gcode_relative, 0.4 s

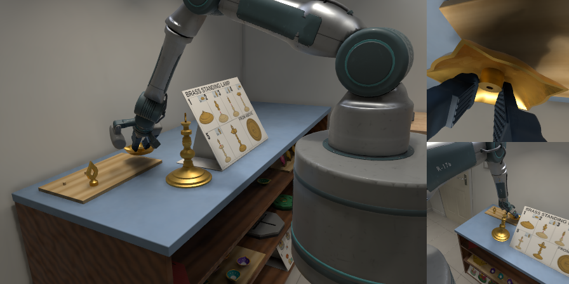R 806 27 70, 68 -23 -69, 32 95 0, 22. Base. Camera -176 711 439, 64 -71 -30, -75 -66 -3

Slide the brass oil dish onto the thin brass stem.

G91 G1 X-29.1 Y19.4 Z91.4 A0.4 B0.1 C5.4 S0.0
